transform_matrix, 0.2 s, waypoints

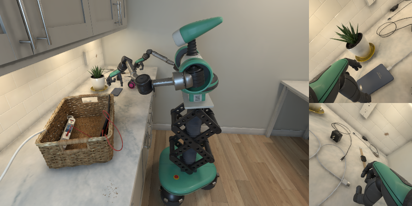R 483 -578 959, 6 -1 -100, 100 -6 6, 15, tips 17 26 106, 17 68 108, 6 43 74, -10 40 66, -21 39 59. L 590 -101 988, 1 1 -100, -100 7 -1, 82, tips 15 1 125, 24 -96 126, 6 -96 125, -10 -40 66, -21 -39 59. Base. Camera 211 1142 1494, 5 -88 -47, -100 -6 1
right matrix: 0.063 0.996 0.062 0.483 0.998 -0.062 -0.007 -0.578 -0.003 0.062 -0.998 0.959; gripper: 0.015; thumb: 0.017 0.026 0.106; index: 0.017 0.068 0.108; middle: 0.006 0.043 0.074; ring: -0.010 0.040 0.066; little: -0.021 0.039 0.059
left matrix: -0.068 -0.998 0.010 0.590 -0.998 0.068 0.007 -0.101 -0.007 -0.009 -1.000 0.988; gripper: 0.082; thumb: 0.015 0.001 0.125; index: 0.024 -0.096 0.126; middle: 0.006 -0.096 0.125; ring: -0.010 -0.040 0.066; little: -0.021 -0.039 0.059
base: 0.000 0.000 0.000

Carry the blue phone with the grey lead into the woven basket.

right matrix: 0.080 0.995 0.062 0.479 0.997 -0.080 -0.007 -0.561 -0.003 0.062 -0.998 0.924
left matrix: -0.069 -0.998 0.010 0.590 -0.998 0.069 0.007 -0.101 -0.007 -0.009 -1.000 0.988; gripper: 0.086; thumb: 0.015 0.004 0.124; index: 0.024 -0.098 0.126; middle: 0.006 -0.097 0.125; little: -0.021 -0.039 0.060
